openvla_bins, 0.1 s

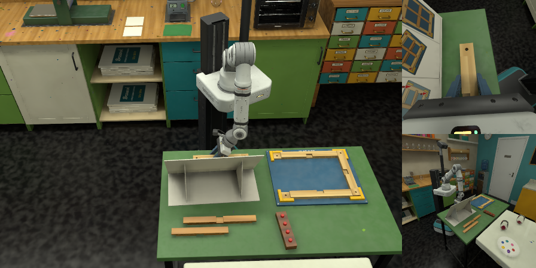R 57 117 1949, -57 60 56, -3 -70 72, 35. Base. Camera 1470, -1 -72 -70

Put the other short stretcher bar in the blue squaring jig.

132 120 122 128 124 124 47 128 128 128
